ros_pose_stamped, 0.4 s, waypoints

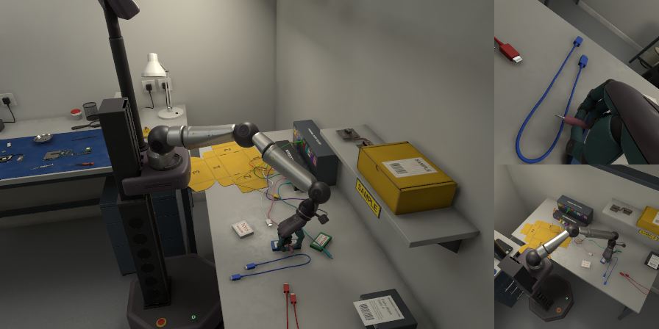R 478 -432 864, 1 -12 -99, -100 -6 0, 0, tips 17 36 105, 19 56 107, 6 44 67, -9 40 59, -21 40 53. Base. Camera 201 -1341 1819, 13 84 -53, 98 -17 -4
pose: {position: {x: 0.4783, y: -0.4320, z: 0.8644}, orientation: {x: 0.726, y: -0.684, z: 0.045, w: 0.043}}
gripper: {position: 0.0000}
thumb: {thumb_x: 0.0174, thumb_y: 0.0365, thumb_z: 0.1047}
index: {index_x: 0.0187, index_y: 0.0556, index_z: 0.1074}
middle: {middle_x: 0.0062, middle_y: 0.0436, middle_z: 0.0665}
ring: {ring_x: -0.0094, ring_y: 0.0400, ring_z: 0.0587}
little: {little_x: -0.0212, little_y: 0.0401, little_z: 0.0534}
base: {forward: 0.0000, left: 0.0000, turn_left: 0.000}

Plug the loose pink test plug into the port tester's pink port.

pose: {position: {x: 0.4788, y: -0.4322, z: 0.8694}, orientation: {x: 0.727, y: -0.684, z: 0.045, w: 0.043}}
thumb: {thumb_x: 0.0199, thumb_y: 0.0495, thumb_z: 0.0979}
index: {index_x: 0.0218, index_y: 0.0424, index_z: 0.0995}
middle: {middle_x: 0.0063, middle_y: 0.0447, middle_z: 0.0628}
ring: {ring_x: -0.0104, ring_y: 0.0410, ring_z: 0.0574}
little: {little_x: -0.0211, little_y: 0.0409, little_z: 0.0520}
base: {forward: 0.0001, left: 0.0000, turn_left: 0.000}
